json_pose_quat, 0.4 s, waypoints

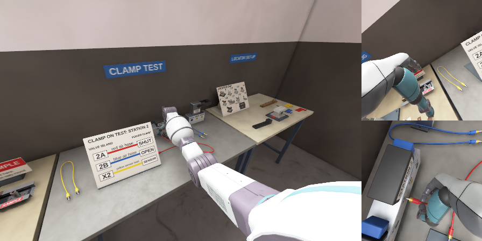R 902 -316 39, 30 64 -70, -4 -73 -68, 0, tips 25 44 135, 28 67 136, 9 54 93. L 649 395 340, 15 0 -99, -99 0 -15, 119, tips 21 14 152, 30 -130 154, 6 -130 154. Base. Head -30 32. Camera 116 -45 702, 73 -42 -54, -50 -86 0
{"right": {"position": [0.902, -0.316, 0.039], "rotation": [0.361, -0.919, 0.077, -0.135], "gripper": 0.000, "thumb": [0.025, 0.044, 0.135], "index": [0.028, 0.067, 0.136], "middle": [0.009, 0.054, 0.093]}, "left": {"position": [0.649, 0.395, 0.340], "rotation": [0.052, -0.706, 0.704, -0.054], "gripper": 0.119, "thumb": [0.021, 0.014, 0.152], "index": [0.030, -0.130, 0.154], "middle": [0.006, -0.130, 0.154]}, "base": [0.000, 0.000, 0.000], "head": [-0.526, 0.566]}

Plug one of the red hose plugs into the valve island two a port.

{"right": {"position": [0.906, -0.316, 0.040], "thumb": [0.025, 0.055, 0.129], "index": [0.029, 0.059, 0.131], "middle": [0.009, 0.054, 0.088]}}
